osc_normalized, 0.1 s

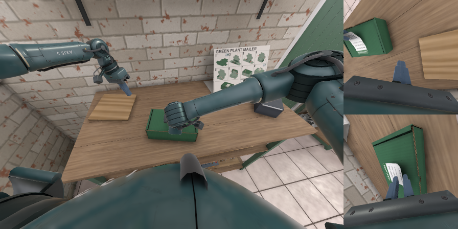R 438 38 117, 55 5 -84, -84 -5 -55, 13. L 536 286 182, 2 -30 -95, 37 89 -27, 0. Base. Head 8 48. Camera 107 11 533, 66 9 -74, 13 -99 0

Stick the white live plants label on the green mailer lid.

[0.006, 0.000, -0.005, -0.005, 0.090, 0.000, 0.58, 0.000, 0.000, 0.000, 0.000, 0.000, 0.000, 1.00, 0.000, 0.000, 0.000, 0.000, 0.000]
